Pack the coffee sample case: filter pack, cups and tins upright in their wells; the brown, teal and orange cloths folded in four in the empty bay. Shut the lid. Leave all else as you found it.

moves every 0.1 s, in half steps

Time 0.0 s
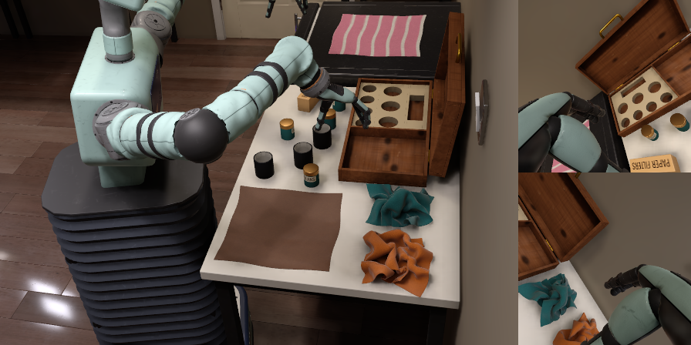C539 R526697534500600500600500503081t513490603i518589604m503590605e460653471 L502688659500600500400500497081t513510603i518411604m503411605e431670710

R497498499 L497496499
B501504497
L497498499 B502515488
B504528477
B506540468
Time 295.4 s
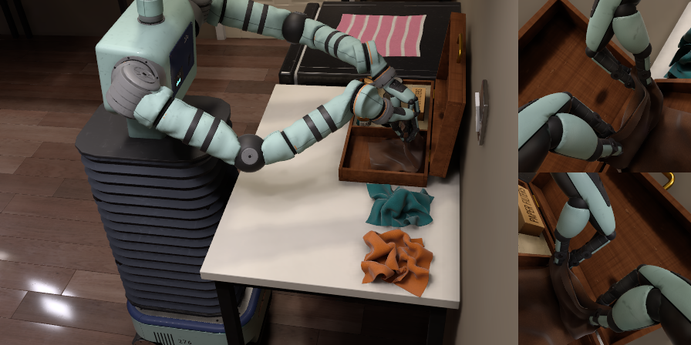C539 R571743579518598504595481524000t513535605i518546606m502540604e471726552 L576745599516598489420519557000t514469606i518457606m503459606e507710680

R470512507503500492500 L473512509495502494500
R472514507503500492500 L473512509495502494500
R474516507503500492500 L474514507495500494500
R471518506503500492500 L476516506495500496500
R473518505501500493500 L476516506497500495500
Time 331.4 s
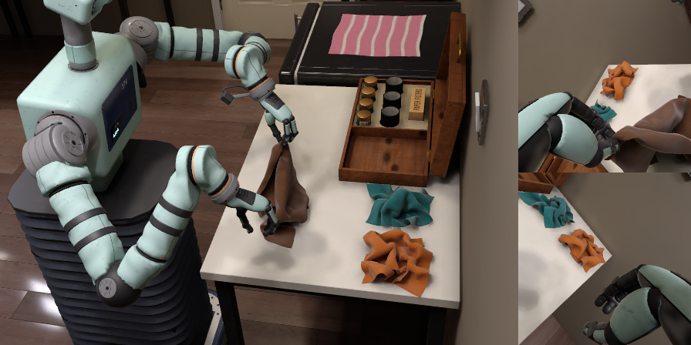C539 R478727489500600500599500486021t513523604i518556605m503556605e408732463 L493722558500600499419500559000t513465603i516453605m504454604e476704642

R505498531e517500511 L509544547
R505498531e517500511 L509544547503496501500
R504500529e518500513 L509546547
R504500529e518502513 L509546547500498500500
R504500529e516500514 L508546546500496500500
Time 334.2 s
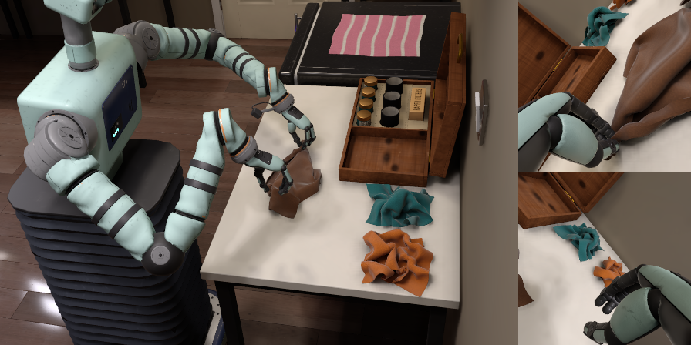C539 R487732527500600500599500486021t513523604i518556605m503556605e427732482 L505766612500600500412500547000t513465603i516453605m504454604e444720685

L498496496
R496496497 L497496495
hold
hold
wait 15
R499500503500494500500
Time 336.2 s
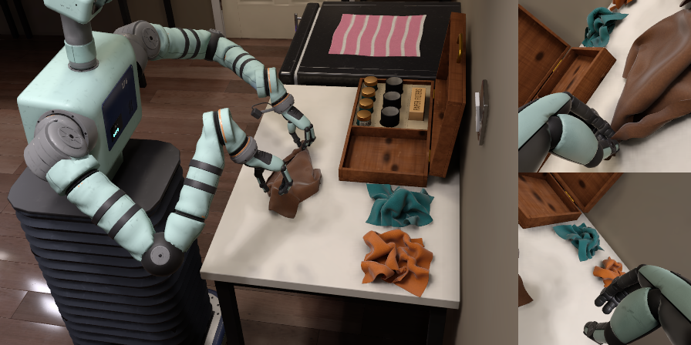C539 R486732526500600500599500486021t513523604i518556605m503556605e427732481 L505766612500600500412500547000t513465603i516453605m504454604e444720685

R501504506500486500500
R501510511500480500500
R501514515500472500500
R504516516500468500500
R504516516502468499500
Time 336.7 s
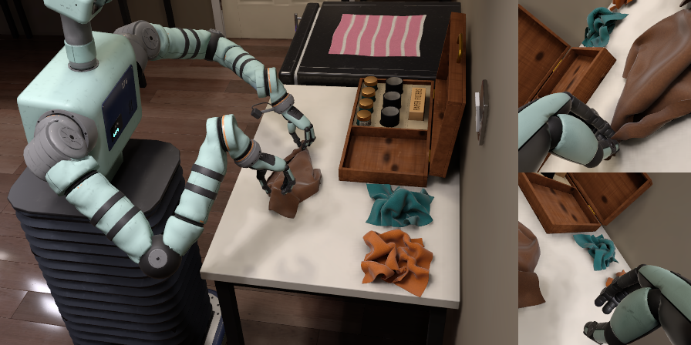C539 R488736530500600499600500508021t513523604i518556605m503556605e425734482 L505766612500600500412500547000t513465603i516453605m504454604e444720685

R502516517502468499500
R504518516500466500500
R504518516500466500500e493512508
R502516517502468499500
R503516519502468499500
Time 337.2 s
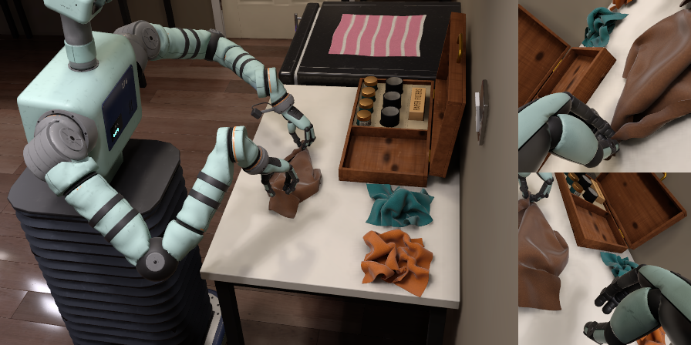C539 R489741534500600500593500536021t513523604i518556605m503556605e423737483 L505766612500600500412500547000t513465603i516453605m504454604e444720685

R505516518500466500500
R504516516500466500500
R502516517500468500500
R505518518499468498500
R505518518502466499500
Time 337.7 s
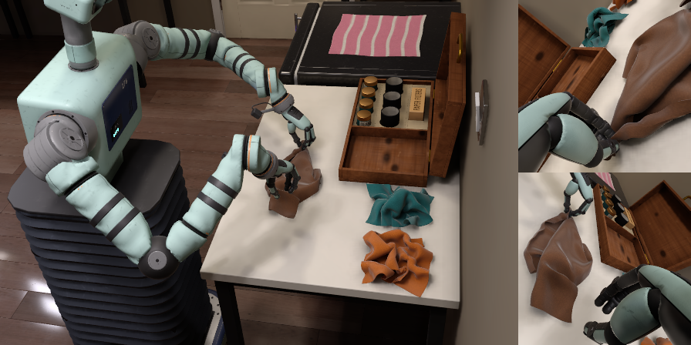C539 R491747540500600499575500566021t513523604i518556605m503556605e424737485 L505766612500600500412500547000t513465603i516453605m504454604e444720685

R502516517502466499500
R504514516500468500500
R504516516500468500500e513500520
R503516514500468500500
R502514513500470500500
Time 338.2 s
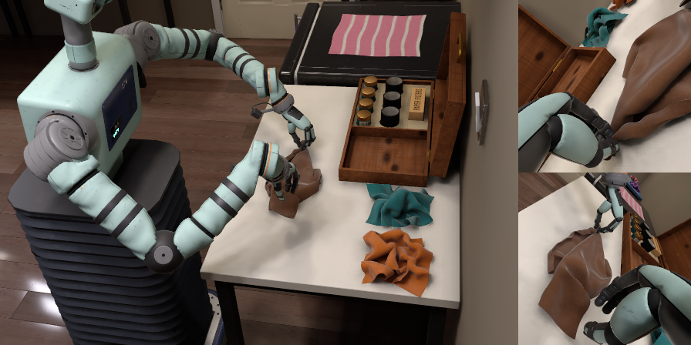C539 R493753545500600500550500587021t513523604i518556605m503556605e427737488 L505766612500600500412500547000t513465603i516453605m504454604e444720685

R501514511500474500500
R500516509500484500500
R499520507
R499522507501498497500
R500524504
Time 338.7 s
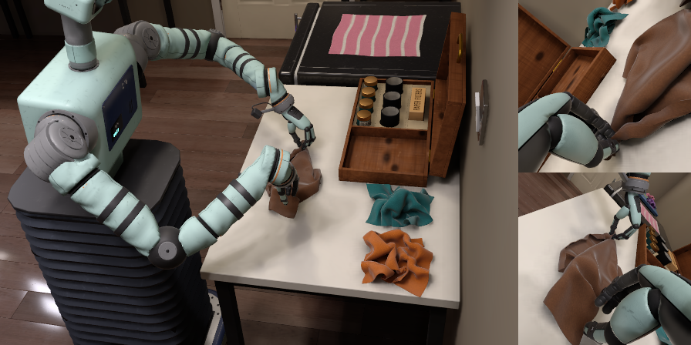C539 R494758548500600500538500593021t513523604i518556605m503556605e427738491 L505766612500600500412500547000t513465603i516453605m504454604e444720685

R499522503500498500500
R497522504
R499522503
R499520503499498498500
R498516501
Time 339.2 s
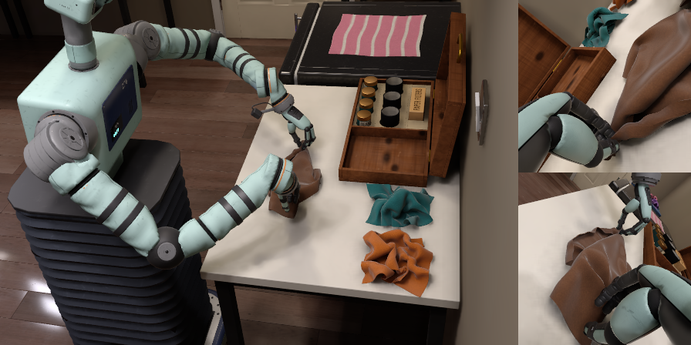C539 R494766549500600500536500593021t513523604i518556605m503556605e426740494 L505766612500600500412500547000t513465603i516453605m504454604e444720685

R498510501
hold
hold
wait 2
R497498499
R497500499
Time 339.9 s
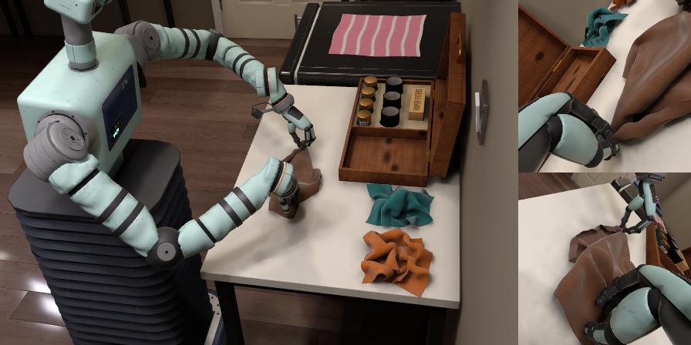C539 R494767549500600499536500593021t513523604i518556605m503556605e425740494 L505766612500600500412500547000t513465603i516453605m504454604e444720685

R497502499
R497504499
R497504499
hold
R498502496 L499498498
hold
Rm500500501
R496504497
hold
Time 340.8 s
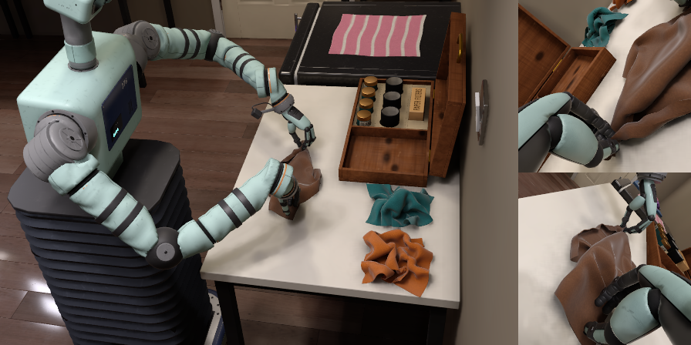C539 R494768550501600500536500593020t513523604i518556605m503556605e425741494 L505766612500600500412500547000t513465603i516453605m504454604e444720685

hold
Ri500500501m500500501
Rt500503500i500498500m500497500
Rt500506499i500497499m500498499
R498502496t501518495i500489497m500494498
Rt503526490i499484494m500491497
R497502499t503523490i499485494
Rt502517491i499487494m501493497 L497496499
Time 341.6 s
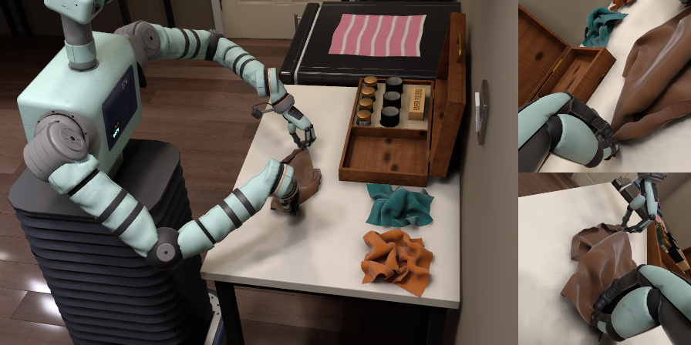C539 R494769549501600500536500593000t514537601i517548603m503548603e425741494 L505766612500600500412500547000t513465603i516453605m504454604e444720685

R497500499t502517491i500486494m501495498
Rt503516492i501486495
R499502498t503517491i501485494
Rt502518490i499484493m500495498
R496502497t502519490m500495498
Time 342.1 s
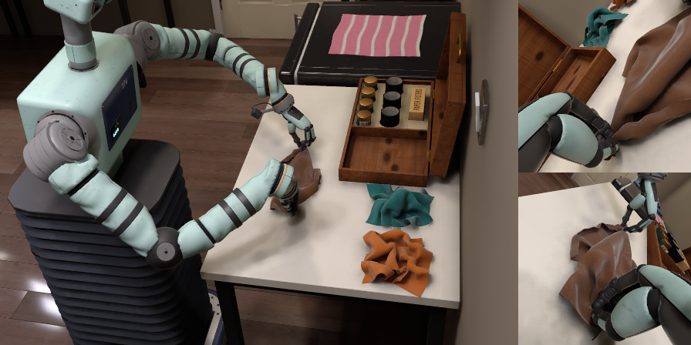C539 R494769549501600500536500593000t515538601i519548604m504545602e425741494 L505766612500600500412500547000t513465603i516453605m504454604e444720685

Ri499484493m500495499
hold
R499502498501500502500t504519490i501483493
Rt503520490m500495498
Ri498483492
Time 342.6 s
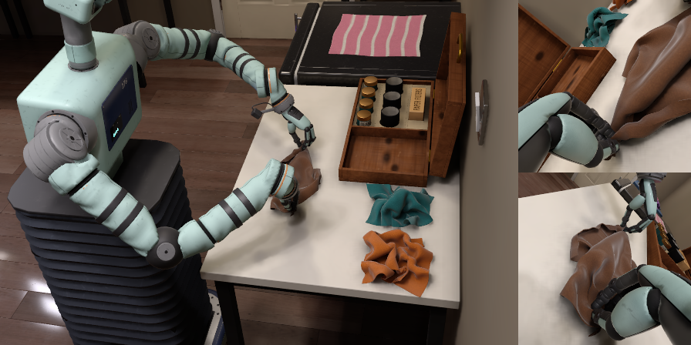C539 R494769549500600500536500593000t514538601i521547604m504544603e425741494 L505766612500600500412500547000t513465603i516453605m504454604e444720685

Rm500494497
Rt502520489
Ri494485493
R497500499 L499496498
R496496497i496484493 L498492496
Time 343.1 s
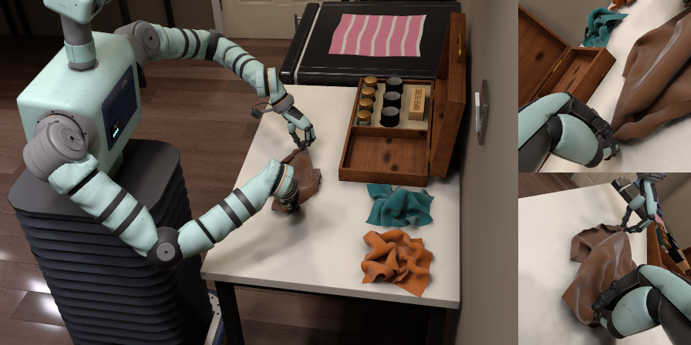C539 R494768549500600500536500593000t512542600i516547605m503546604e425741494 L505766612500600500412500547000t513465603i516453605m504454604e444720685

R497490495i501482491 L497486495
R496478493500502500500t503515492m501493497 L496480493
R494472492 L496476493
R494468492500502500500 L495474491
R496468493500502500500t503516491i500482491m500493496 L495474491
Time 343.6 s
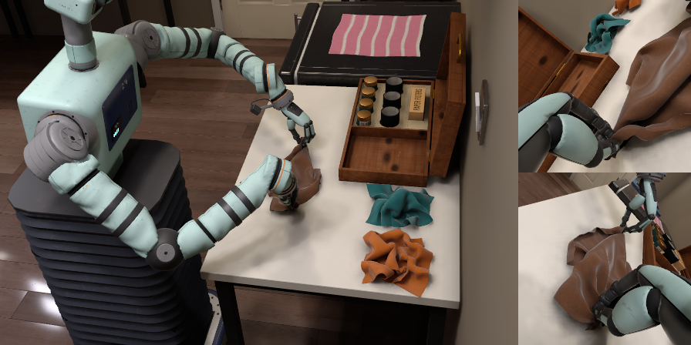C539 R493763548500600500537500593000t513543600i517547605m504543604e426739492 L505761610500600500412500547000t513465603i516453605m504454604e446719684

R496470493500502500500 L495476491
R495470491500502500500i499481491 L495474491
R495470489500504500500i499481491 L495472489
R492468484500506500500t500489505i500501500m500505503 L494470488
R493474486t500492505i499497501m500501503 L495476489500498500500
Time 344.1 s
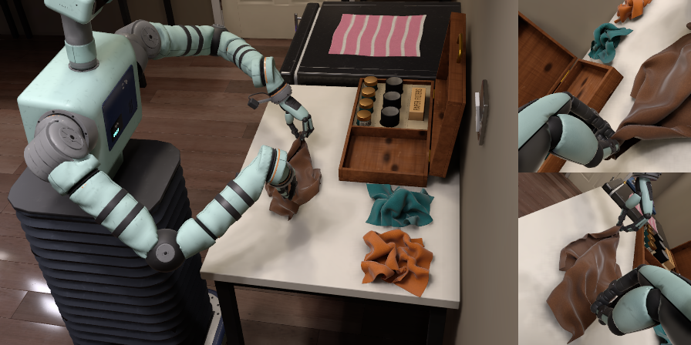C539 R492755545500600499540500592000t513544600i519546605m503541602e427736488 L504755607500600500412500547000t513465603i516453605m504454604e448716684

R495488494500502500500i499497501m500501503
Ri499494500
Rt501506497i499489495m500498499
Rt500501500i499493498m501500500
R497496499t500500501i500496498m500501500
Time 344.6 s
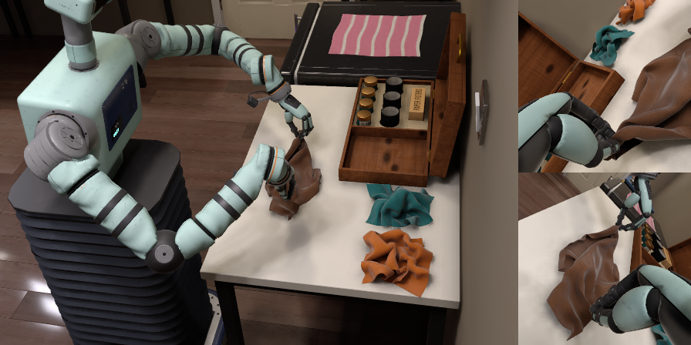C539 R492754545500600499541501591000t512539603i518544606m504540604e427736487 L504754607500600500411500546000t513465603i516453605m504454604e449715683

Rt501500500m500501501
Rt500499500i500497499
Ri500498500m500502501
Rm500501500
Rt499500499i500498499
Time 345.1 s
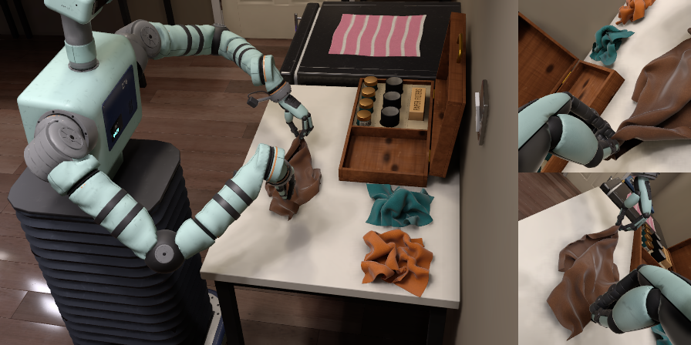C539 R492754545500600499541501591000t513539603i519545606m504540605e427736487 L504754607500600500411500546000t513465603i516453605m504454604e449715683

Rt499501499i499496498
hold
Ri499496499
hold
R498498501500496500500t499498500i500498499m499502501
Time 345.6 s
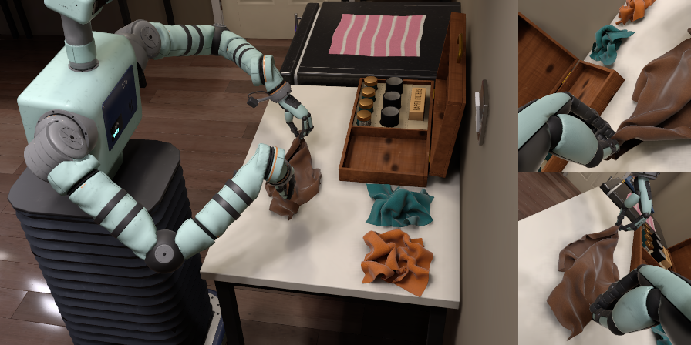C539 R492754545500600499541501591000t513539603i519545606m504540604e427736487 L504754607500600500411500546000t513465603i516453605m504454604e449715683

R498500501500488500500t499494501i500500499m499504501
R497502504500480500500t499489501i501507500m499509501
R498502505502474499500t499492501i500504500m500506501
R499502507502470499500t500490500i500508500m500509500
R496504506500470500500t500496500i499503500m500504500
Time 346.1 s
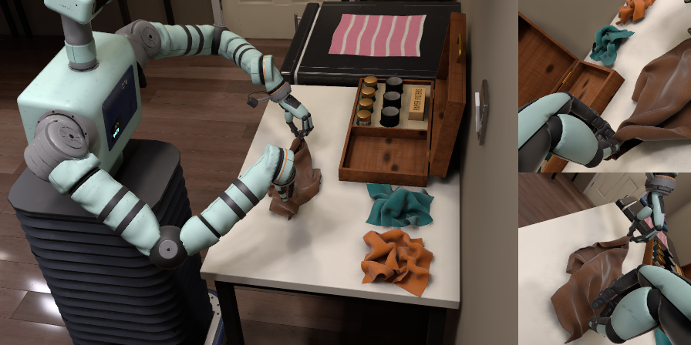C539 R492755546500600500522500598007t512529603i519550606m503548605e430734489 L504754607500600500411500546000t513465603i516453605m504454604e449715683

R496504506500470500500t501493501i499507500m500507500
R498504505500468500500t500497501i499503500m501503500
R498506505500468500500t500493501i500506500m501507500
R498506505500470500500t500498500i500501500m500502500
R498510505500474500500t501495500i500504499m500505500
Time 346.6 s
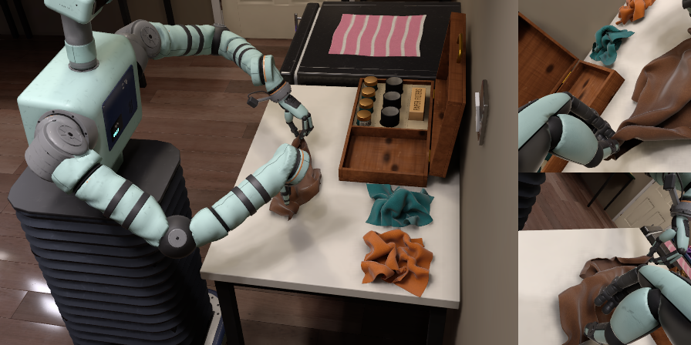C539 R492758548500600500492500600022t512522604i518557606m503557605e434730493 L504754607500600500411500546000t513465603i516453605m504454604e449715683

R498514505500480500500t501497500
R496518505500488500500
R496522502499492498500
R498524501499494498500
R496522502500496500500
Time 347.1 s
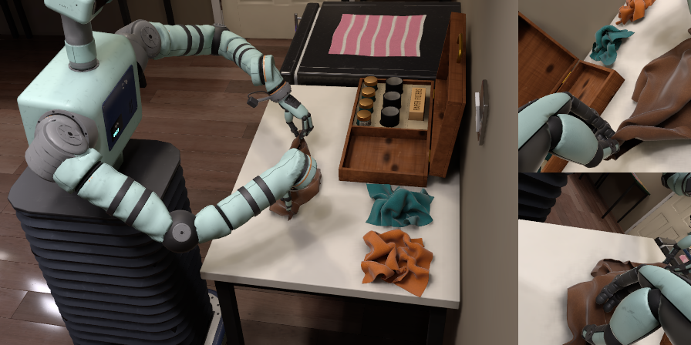C539 R492764549500600500479500598028t513519604i518560605m503560605e435731496 L504754607500600500411500546000t513465603i516453605m504454604e449715683

R496516502500496500500
R498510501
hold
hold
hold
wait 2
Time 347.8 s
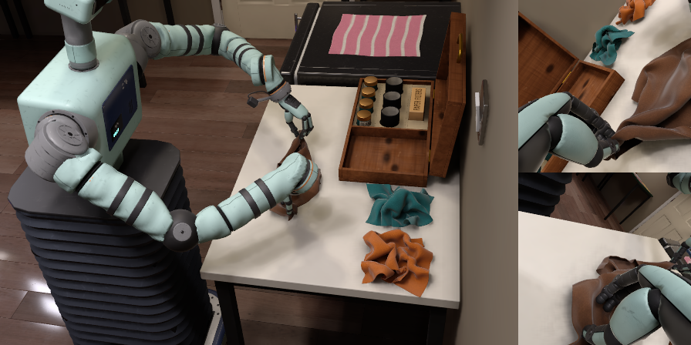C539 R492767550500600500478500597028t513519604i518560605m503560605e435731498 L504754607500600500411500546000t513465603i516453605m504454604e449715683

R497500499
hold
R498500496
R498500496
R497500499
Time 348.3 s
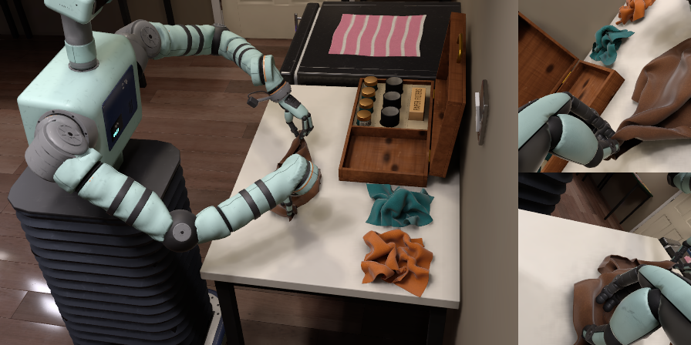C539 R492768550500600500478500597028t513519604i518560605m503560605e435732498 L504754607500600500411500546000t513465603i516453605m504454604e449715683

hold
R497500499
hold
R497500499
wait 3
Rt500503500i500499500m500498500
R499500498i500497500m500497500
Rt500501500i500499500m500499500
R496502497t501511497i499495499m500497499
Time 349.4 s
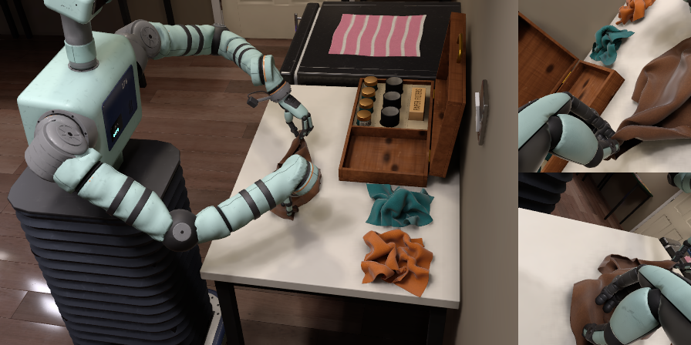C539 R492768550500600500478500597025t513520604i518558605m503558605e435732498 L504754607500600500411500546000t513465603i516453605m504454604e449715683

Rt502520494i499490497m500494498
Rt502524492i499487496m500493498
Rt502519492i500488496m500493498
Rt501514494i500490497m500493499
R497500499
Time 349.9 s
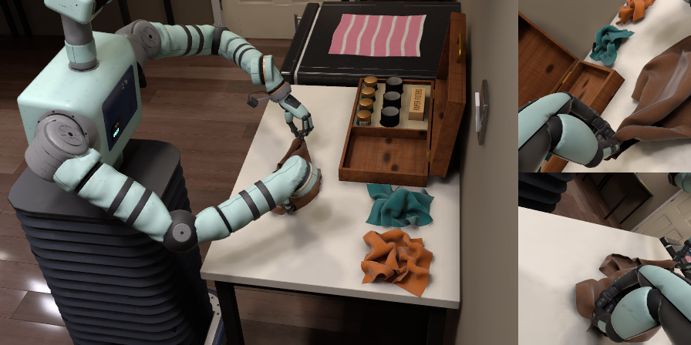C539 R492769550500600500478500597000t514540599i518549603m503550602e435732498 L504754607500600500411500546000t513465603i516453605m504454604e449716683

Rt501509497
R499502498t501506498i499492498
Rt500502501i500494499m500499501
Rt500499501i500497500m500500501
Rt500496502i500499500
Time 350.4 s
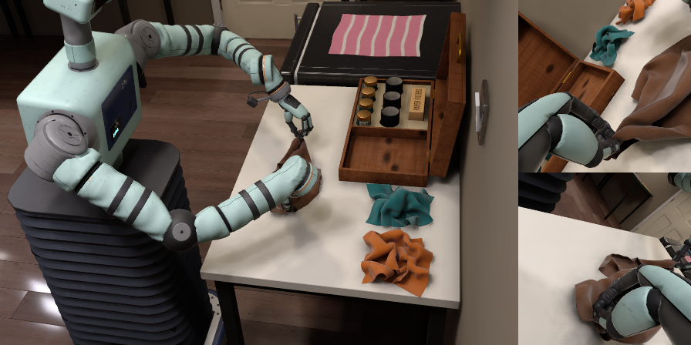C539 R492769550500600500478500597000t514540600i518547603m503547603e435732498 L504754607500600500411500546000t513465603i516453605m504454604e449716683

R498504496t500497501m500500501
Rt500500501i500499500
R496502497t500505499i500496499m500499500
Rt502513494i499490496m500496499
Rt503519489i499486493m501493497
Rt503519489i499486493
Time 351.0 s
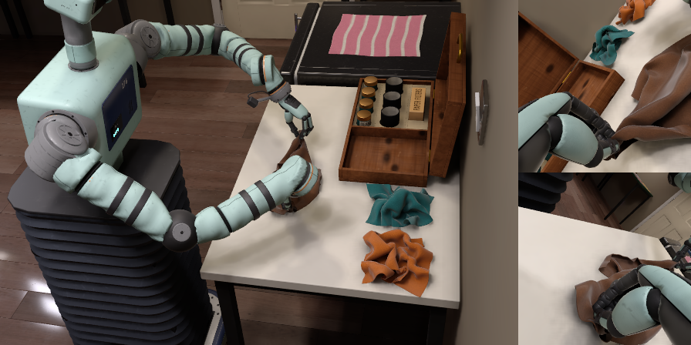C539 R492769550500600500478500597000t512541600i517546603m504544603e435732498 L504754607500600500411500546000t513465603i516453605m504454604e449716683

hold
R499502498t504516491i501486494
Rm500495498
Rt504516491i500485493
Ri496491496
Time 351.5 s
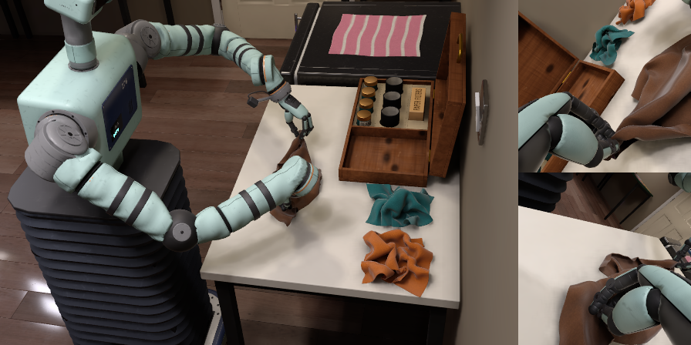C539 R492769550500600500478500597000t513546598i520540601m504544602e435732498 L504754607500600500411500546000t513465603i516453605m504454604e449716683

Ri497492496m500495498
Rt501486506i500508503m500505503
Rt500490506i499504503m500501503
R498498496t500491506i498503503
R498496496m500499503 L499496498
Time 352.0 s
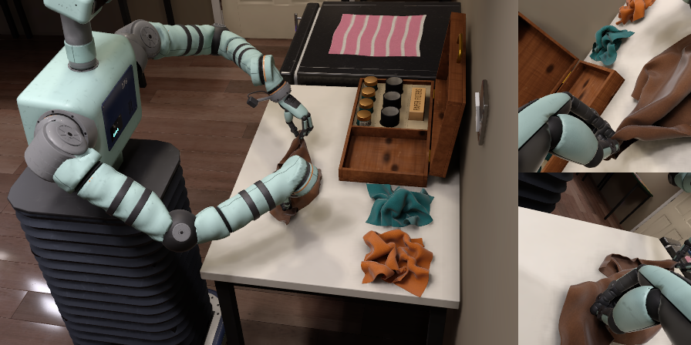C539 R492769550500600500478500597000t512544601i519542604m504543604e435732498 L504754607500600500411500546000t513465603i516453605m504454604e449715683

R498496496t501495504i499499502m500498502 L499494498
Rt501496503i499498500m500497501
Rt501497502i499496499m500495500 L497496499
R497496499
hold
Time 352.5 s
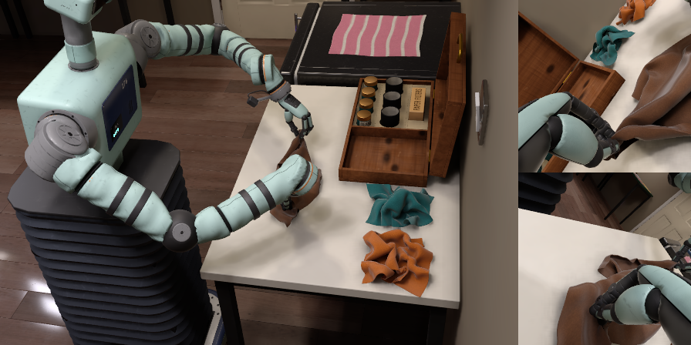C539 R492768550500600500478500597000t512544603i518542605m503541606e435732498 L504753607500600500411500546000t513465603i516453605m504454604e449715683

Rt501499500i499497499
Rt503511496i498492497m501494497
Rt504522489i498485492m501490494
Rt506527484i498481489m502488492
hold
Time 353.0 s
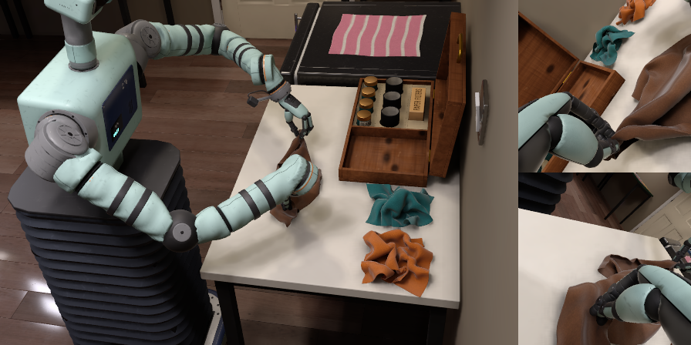C539 R492768550500600500478500597000t512546602i518541605m503540605e435732498 L504753607500600500411500546000t513465603i516453605m504454604e449715683

Ri498481490m501489493
hold
Rt506523486
Rt506522487
Rm502491495
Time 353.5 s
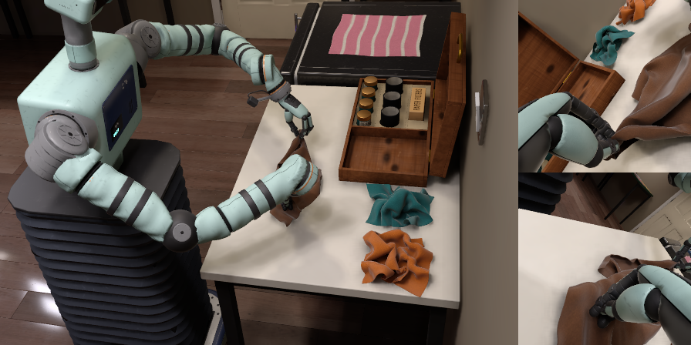C539 R492768550500600500478500597000t511549601i518540604m503537604e435732498 L504753607500600500411500546000t513465603i516453605m504454604e449715683

Rm502492496
hold
Rt506521487
hold
Rt502487503i500502501m500509503
R496494497t501487504i501503500m499509503
R496490497t501488504
R498484496502502499500t501488504m499509504
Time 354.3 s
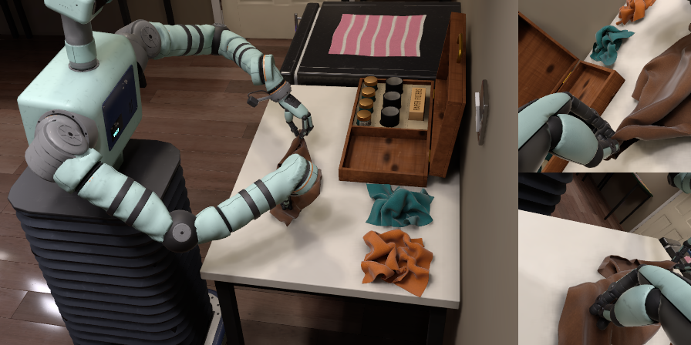C539 R492767549500600500478500597000t512547601i519542605m504534601e435732497 L504753607500600500411500546000t513465603i516453605m504454604e449715683

R498478496502504499500t501489503i499501501
R497476495500504500500t501484503i500506501m498514504
R495476491500506500500t500486504i501504501m499510505
R495480482500510500500t500481504i501507501m498515505
R495486473500514500500t499484504i501505502m499511506
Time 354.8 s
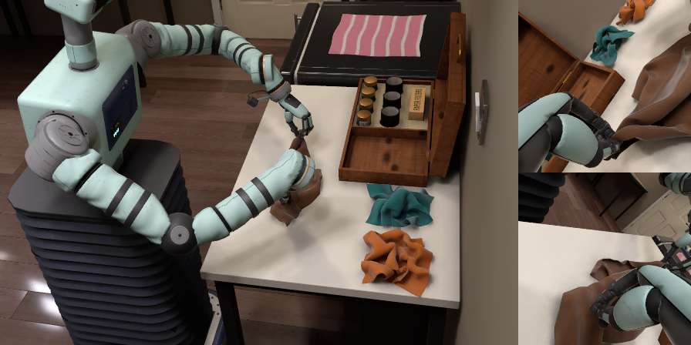C539 R492762548500600500482500598000t512547600i519543604m504535600e434731493 L504753607500600500411500546000t513465603i516453605m504454604e449715683

R494490471500516500500t499479504i501510502m498516506
R494492471500516500500t498483504i501507502m498512506
R494494479500512500500t498479504i501510501m498517506
R494496485500508500500t498486501i500507500m500512502
R497496490t500492501i499505500
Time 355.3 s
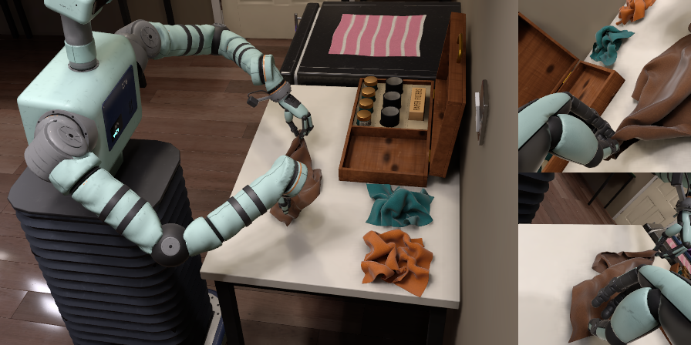C539 R491761541500600500496500600014t511526603i520554606m502551605e431732488 L504753607500600500411500546000t513465603i516453605m504454604e449715683

R498496496
Rt501499501i499501500
hold
R497498499
R497502499t501501500i499499499m501500500
R497506499
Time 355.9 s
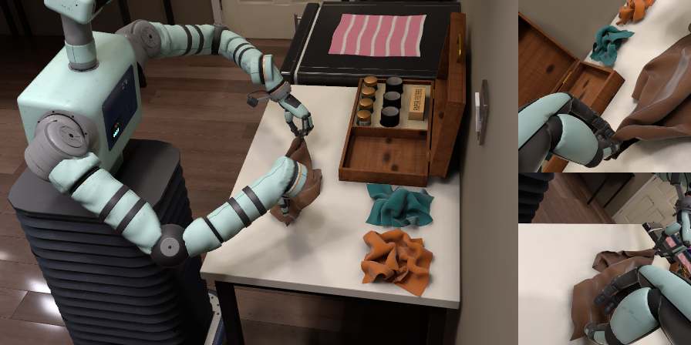C539 R491761541500600500496500600021t512522604i519556606m503556605e430732487 L504753607500600500411500546000t513465603i516453605m504454604e449715683

R498510501
R498516501
R496518502
R496518502
R498514501
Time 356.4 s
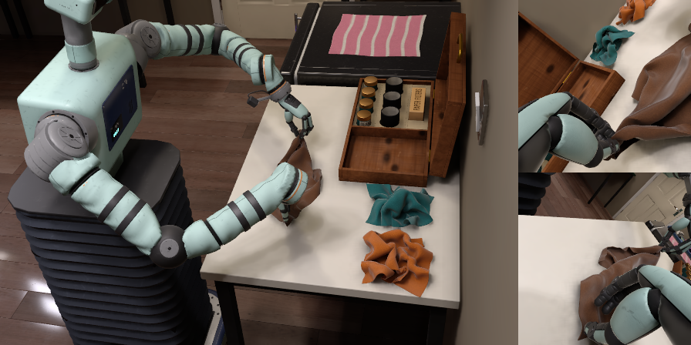C539 R491766541500600500496500600020t512523604i518555605m504556605e429734489 L504753607500600500411500546000t513465603i516453605m504454604e449715683

R498508501
hold
R497500499
R497498499
hold
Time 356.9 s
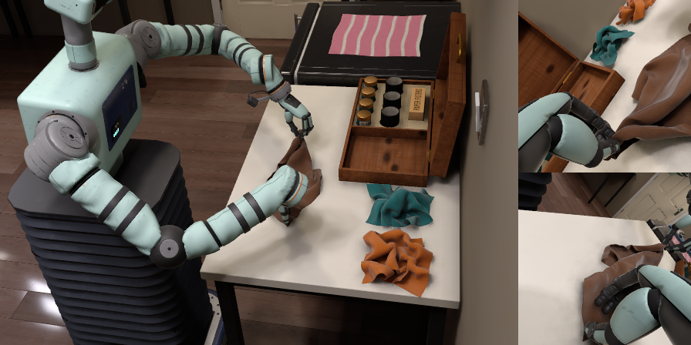C539 R491768542500600500496500600020t512523604i518555605m504556605e429735489 L504753607500600500411500546000t513465603i516453605m504454604e449715683

hold
R497498499
R497500499
R497500499
hold
R499500498
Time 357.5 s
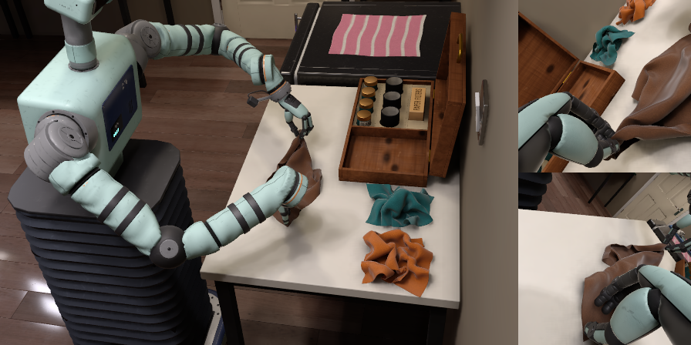C539 R491768542500600500496500600020t512523604i518555605m504556605e429735490 L504753607500600500411500546000t513465603i516453605m504454604e449715683

hold
hold
R497500499
hold
R497502499t501500501
Ri499501501
hold
Rm499501500
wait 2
L499496498
Rt501502500i500499500m501500500
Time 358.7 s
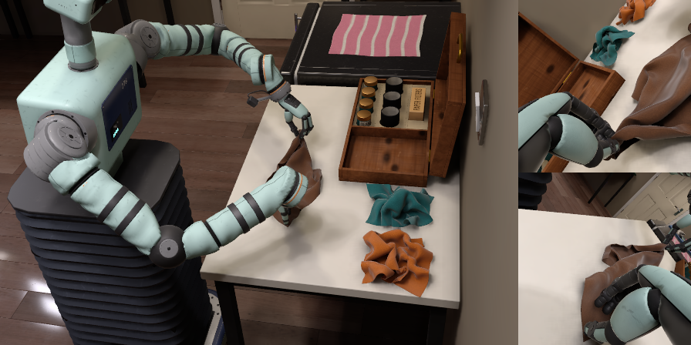C539 R491768542500600500496500600020t512523605i517555606m503556605e429735490 L504753607500600500411500546000t513465603i516453605m504454604e449715683

Rt501509498i500494499m501498500
Rt502516495i500490497m501496498
Rt502518494i500488496m500494498
Rt502521491i500486494m500492497
Rt502518491i499488495m500493498
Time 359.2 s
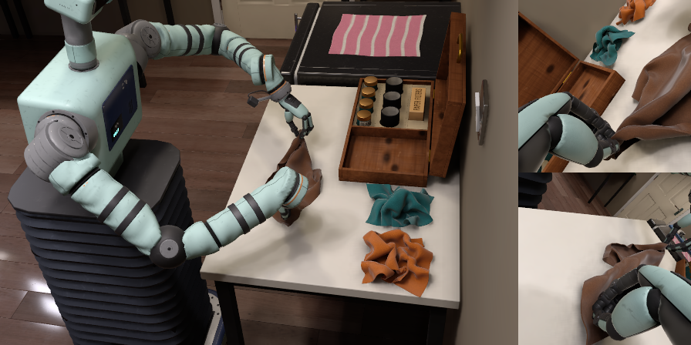C539 R491769542500600500496500600000t513540600i518546603m504549602e429735490 L504753607500600500411500546000t513465603i516453605m504454604e449715683

Ri499488495m500494499
Rt500489505i500504502m500504503
Rt501492504i501502501m500504502
Rt502504499i500495498m500499500
Rt503520491i500488495m500494498
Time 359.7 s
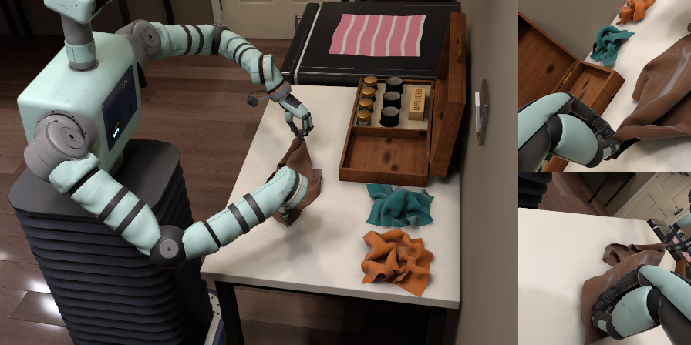C539 R491769542500600500496500600000t513538602i517545603m504548604e429735490 L504753607500600500411500546000t513465603i516453605m504454604e449715683

R497498499t503521489i499486494m500493497
Rt500490503i500504502m500502502
Ri500505502
Ri503505502m500503502
hold
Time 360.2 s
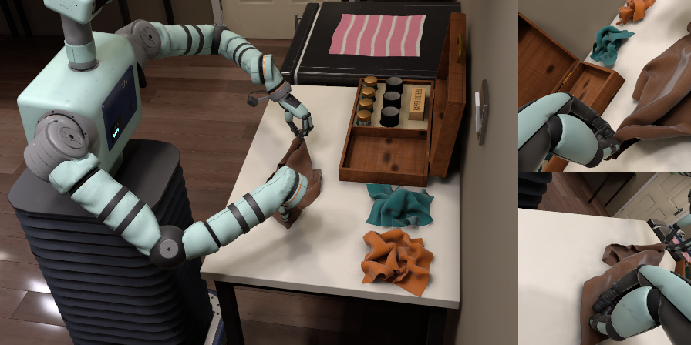C539 R491769542500600500496500600004t512532604i518548605m504548605e429735490 L504753607500600500411500546000t513465603i516453605m504454604e449715683

Ri502504502m500502501
Rt501496501i501504502
hold
Rt500499501i500502501m500500501
R497498499500502500500t500503499i500498499m500499499
R497492499t501508498i499495498m500497499
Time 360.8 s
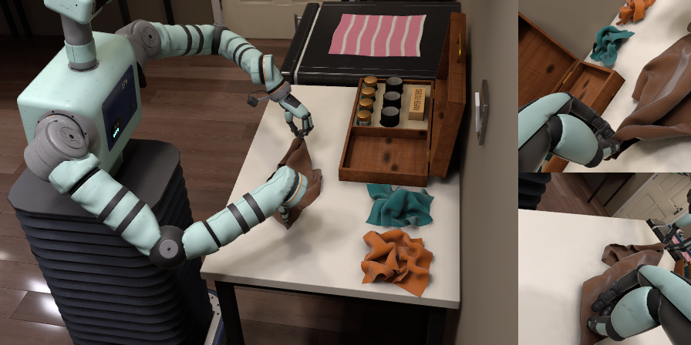C539 R491768542500600500497500600004t513531604i518547605m504548605e429735490 L504753607500600500411500546000t513465603i516453605m504454604e449715683

R497480499500506500500t501506498i500496498m500498499
R497468499500508500500t500501500i500501500m500501500
R495466503500510500500t499493501i500507501m500505501
R493468508500514500500t499495501i500505501m500503501
R492474511502520499500t500492501i500506501m500505501
